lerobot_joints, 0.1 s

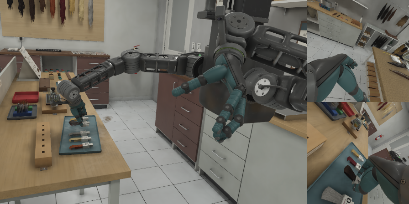R joints 92 31 -115 61 84 -105 121, 579 -358 47, -31 5 -95, -16 -99 0, 11, tips 15 29 124, 15 67 125, 6 43 66, -10 41 58. L joints 17 99 12 131 -113 101 -16, 453 456 380, 81 1 -59, 25 -91 33, 96, tips 15 12 123, 21 -106 124, 4 -106 125, -13 -107 122. Torso joints 538. Base. Camera 692 826 512, -36 -89 -28, -93 36 8
{"right_j1.pos": 92.3, "right_j2.pos": 30.9, "right_j3.pos": -115.3, "right_j4.pos": 61.4, "right_j5.pos": 83.9, "right_j6.pos": -105.3, "right_j7.pos": 121.3, "right_grip.pos": 11, "right_thumb_x.pos": 15.2, "right_thumb_y.pos": 29.2, "right_thumb_z.pos": 124.3, "right_index_x.pos": 14.9, "right_index_y.pos": 66.9, "right_index_z.pos": 125.0, "right_middle_x.pos": 6.4, "right_middle_y.pos": 43.4, "right_middle_z.pos": 65.7, "right_ring_x.pos": -10.2, "right_ring_y.pos": 41.1, "right_ring_z.pos": 57.6, "left_j1.pos": 16.6, "left_j2.pos": 99.5, "left_j3.pos": 11.5, "left_j4.pos": 131.1, "left_j5.pos": -113.2, "left_j6.pos": 101.3, "left_j7.pos": -16.3, "left_grip.pos": 100, "left_thumb_x.pos": 15.0, "left_thumb_y.pos": 12.0, "left_thumb_z.pos": 123.1, "left_index_x.pos": 21.1, "left_index_y.pos": -105.6, "left_index_z.pos": 124.2, "left_middle_x.pos": 3.9, "left_middle_y.pos": -106.2, "left_middle_z.pos": 125.3, "left_ring_x.pos": -12.6, "left_ring_y.pos": -106.9, "left_ring_z.pos": 121.5, "t1.pos": 538.3, "forward.pos": 0.0, "left.pos": 0.0, "turn_left.pos": 0.0}

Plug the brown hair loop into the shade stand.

{"right_j1.pos": 96.0, "right_j2.pos": 31.7, "right_j3.pos": -114.6, "right_j4.pos": 69.6, "right_j5.pos": 82.0, "right_j6.pos": -102.0, "right_j7.pos": 130.8, "right_grip.pos": 0, "right_thumb_x.pos": 16.8, "right_thumb_y.pos": 44.0, "right_thumb_z.pos": 120.4, "right_index_x.pos": 17.0, "right_index_y.pos": 52.6, "right_index_z.pos": 121.1, "right_middle_x.pos": 6.4, "right_middle_y.pos": 43.4, "right_middle_z.pos": 63.8, "right_ring_x.pos": -10.2, "right_ring_y.pos": 41.2, "right_ring_z.pos": 57.2, "left_j1.pos": 16.5, "left_j2.pos": 99.6, "left_j3.pos": 11.6, "left_j4.pos": 131.1, "left_j5.pos": -113.1, "left_j6.pos": 101.2, "left_j7.pos": -16.2, "left_grip.pos": 100, "left_thumb_x.pos": 15.0, "left_thumb_y.pos": 11.9, "left_thumb_z.pos": 123.1, "left_index_x.pos": 21.1, "left_index_y.pos": -105.6, "left_index_z.pos": 124.2, "left_middle_x.pos": 3.9, "left_middle_y.pos": -106.2, "left_middle_z.pos": 125.3, "left_ring_x.pos": -12.6, "left_ring_y.pos": -106.9, "left_ring_z.pos": 121.5, "t1.pos": 538.0, "forward.pos": 0.0, "left.pos": 0.1, "turn_left.pos": 0.0}
